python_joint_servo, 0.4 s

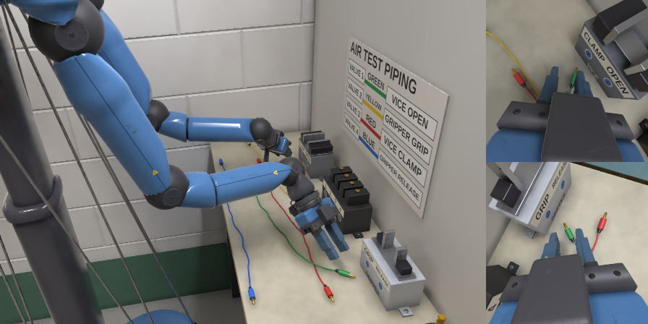R joints -10 12 73 -44 -76 82, 568 -281 64, 31 -63 -71, -90 -44 0, 30. L joints -14 14 70 -42 -62 68, 622 219 65, 53 48 -70, 67 -75 -1, 30. Torso joints 830. Base. Camera 167 -953 770, 22 83 -51, 96 -28 -5
right.servo_j([-0.177, 0.212, 1.275, -0.769, -1.318, 1.424])
right.gripper.move(0.030)
left.servo_j([-0.240, 0.245, 1.225, -0.730, -1.084, 1.191])
left.gripper.move(0.030)
torso.move(0.830)
base.move(0.000, 0.000, 0.000)

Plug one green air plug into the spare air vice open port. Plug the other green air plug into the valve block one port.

right.servo_j([-0.176, 0.225, 1.255, -0.778, -1.318, 1.440])
left.servo_j([-0.227, 0.258, 1.200, -0.738, -1.062, 1.192])
